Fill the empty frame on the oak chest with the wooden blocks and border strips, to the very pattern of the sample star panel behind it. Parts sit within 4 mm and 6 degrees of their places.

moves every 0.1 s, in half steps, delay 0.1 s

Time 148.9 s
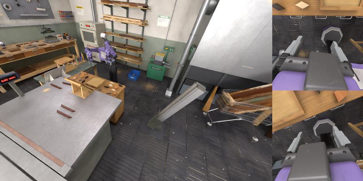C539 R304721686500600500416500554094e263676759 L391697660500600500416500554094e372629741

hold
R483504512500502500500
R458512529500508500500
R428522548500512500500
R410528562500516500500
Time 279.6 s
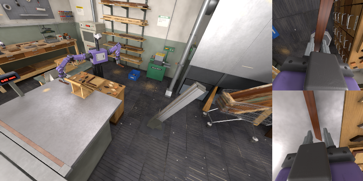C539 R225752583500600500538500592037e224686666 L423716716500600500431500428024e417649798

R497530495
R499532498
R498530500
R500526500
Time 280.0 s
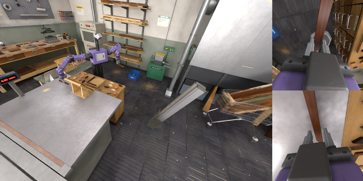C539 R225757582500600500539500592037e225688665 L423716716500600500431500428024e417649798

R500518500
R500512500
R500508500
hold
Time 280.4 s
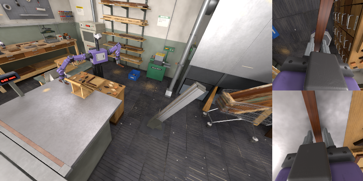C539 R225760582500600500538500592037e226690665 L423716716500600500431500428024e417649798

hold
hold
R500498500500500500478
hold
hold
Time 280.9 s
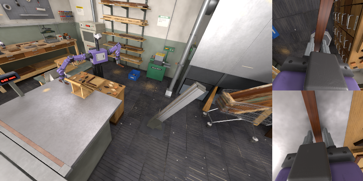C539 R225760582500600500539500592026e226690665 L423716716500600500431500428024e417649798

hold
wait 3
R500484502
R505470503
R531470516
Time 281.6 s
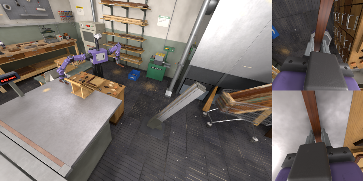C539 R225760582500600500539500592025e226690665 L423716716500600500431500428024e417649798

R565482530
R596496544
R613500552
R620500556
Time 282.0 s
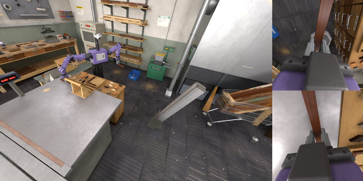C539 R233756586500600499539501592025e223686668 L423716716500600500431501428024e417649798

R622500557e493482511
R624500557
R624500557
R626500558
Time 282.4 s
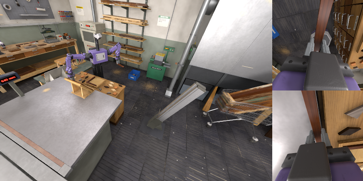C539 R254757595500600500539501592025e221683671 L423716716500600500431501428024e417649798

R624502557
R624502557
R624502557
R624502555
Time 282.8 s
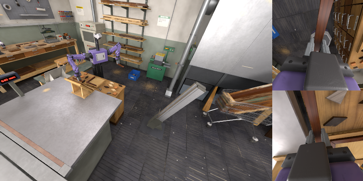C539 R275757605500600500539500592025e222685669 L423716716500600500431501428024e417649798

R622504555
R624504555
R624502557
R624502557
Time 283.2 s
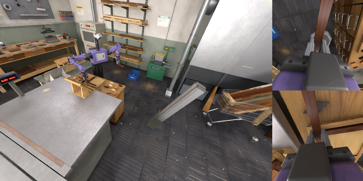C539 R296757615500600500539500592025e228692663 L423716716500600500431501428024e417649798

R624502557
R622504557
R622504557
R624504555
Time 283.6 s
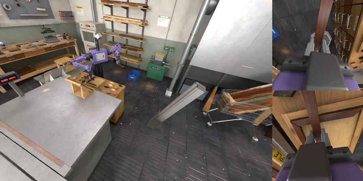C539 R317758625500600500539500592025e239702655 L423716716500600500431501428024e417649798

R624502555
R620502554
R613504552
R598504547
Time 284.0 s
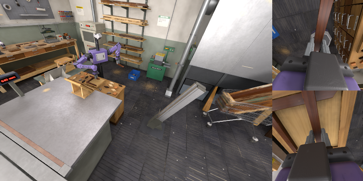C539 R338759634500600500539500592025e255709649 L423716716500600500431501428024e417649798

R583506539e578524492
R563506530
R546506522
R526502513
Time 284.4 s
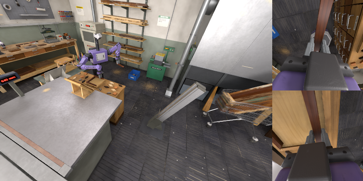C539 R353760641500600500539500592025e269713647 L423716716500600500431500428024e417649798

hold
hold
hold
R500506502500502500500
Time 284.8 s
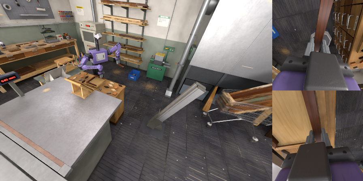C539 R356760643500600500539500592025e273714647 L423716716500600500431500428024e417649798

R500514502
R500520502
R500522502
R500522502
